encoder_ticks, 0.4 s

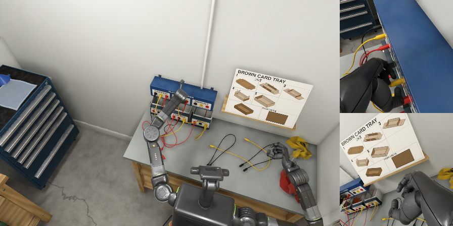R joints 147 89 -97 124 -77 54 -93, 425 -262 370, 31 85 -42, 94 -35 -1, 9, tips 17 29 106, 18 64 108, 6 43 74, -10 40 66, -22 39 59. L joints 121 33 -102 55 84 -87 122, 698 320 227, 43 -38 -82, -2 -91 41, 12, tips 17 -28 107, 17 -65 108, 6 -44 69, -10 -41 61, -22 -40 56. Torso joints 198. Base. Camera -366 38 1602, 56 19 -81, 31 -95 -1
3718,3066,946,3455,1167,2667,993,9,17,29,106,18,64,108,6,43,74,-10,40,66,-22,39,59,3425,2426,890,2675,3001,1060,3435,12,17,-28,107,17,-65,108,6,-44,69,-10,-41,61,-22,-40,56,198,0,0,2048

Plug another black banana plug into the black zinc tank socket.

3718,3066,946,3455,1167,2667,993,9,17,29,106,18,65,108,6,44,74,-10,40,66,-22,39,59,3447,2451,897,2706,3001,1037,3436,10,17,-29,107,17,-65,108,6,-44,74,-10,-41,63,-22,-40,58,198,0,0,2048
